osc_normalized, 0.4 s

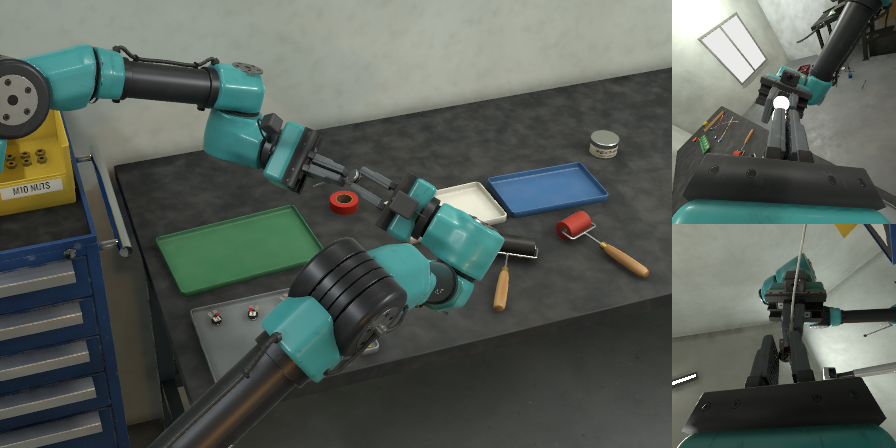R 715 -123 358, -21 93 32, -69 9 -71, 17. L 697 -85 365, 20 -97 -10, -75 -9 -66, 3. Camera -371 -920 1291, 63 49 -60, 62 -78 1

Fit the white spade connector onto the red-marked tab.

[0.000, 0.000, 0.000, 0.000, 0.000, 0.000, 1.00, -0.007, -0.015, 0.004, -0.068, 0.044, 0.028, 0.99]
